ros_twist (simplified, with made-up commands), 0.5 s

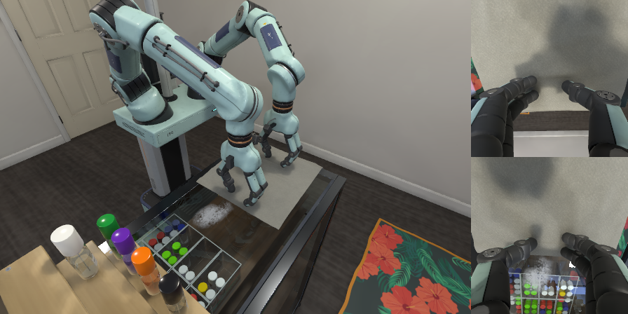R 672 -306 972, 1 0 -100, 100 2 1, 45, tips 0 -35 176, 15 32 178, -15 33 178. L 667 -96 973, 2 0 -100, -100 -2 -2, 45, tips 0 35 177, 15 -33 178, -15 -33 178. Camera 973 -701 1487, -50 61 -61, 78 62 -1

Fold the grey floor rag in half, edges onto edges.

right_twist: {linear: {x: -0.001, y: -0.103, z: 0.000}, angular: {x: 0.00, y: 0.00, z: 0.00}}
right_gripper: {position: 0.047}
right_thumb: {thumb_x: 0.000, thumb_y: 0.000, thumb_z: 0.000}
right_index: {index_x: 0.000, index_y: 0.000, index_z: 0.000}
right_middle: {middle_x: 0.000, middle_y: 0.000, middle_z: 0.000}
left_twist: {linear: {x: -0.001, y: -0.101, z: 0.001}, angular: {x: 0.00, y: 0.00, z: 0.00}}
left_gripper: {position: 0.047}
left_thumb: {thumb_x: 0.000, thumb_y: 0.000, thumb_z: 0.000}
left_index: {index_x: 0.000, index_y: 0.000, index_z: 0.000}
left_middle: {middle_x: 0.000, middle_y: 0.000, middle_z: 0.000}
